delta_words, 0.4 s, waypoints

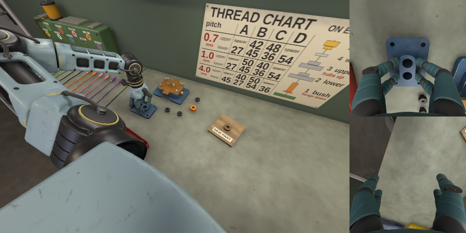R 407 244 -35, -1 100 -1, -4 1 100, 112, tips 19 -66 131, 19 66 131, -19 66 131, -19 -66 131. L -160 486 440, 0 100 0, 48 0 88, 29, tips 18 22 131, 19 -23 131, -19 -23 131, -19 22 131. Base. Head 47 52. Camera 514, 0 79 61, 100 0 0

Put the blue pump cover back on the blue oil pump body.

R away 1i500500500m500500500r500500500 L left 1 up 14 away 1 close 17t500475487i500538479m500538479r500462478 B500500500
